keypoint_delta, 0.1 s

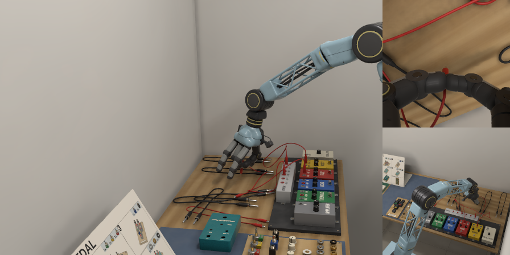R 165 662 1759, -24 97 8, -76 -13 -64, 0, tips 0 -11 157, 30 94 176, 0 6 157, -30 95 176. Base. Camera 722, -1 27 96, 100 5 0

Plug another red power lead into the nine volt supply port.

R498504501500499500500499500t500513492i500501500m500481487r500500500 B500500500
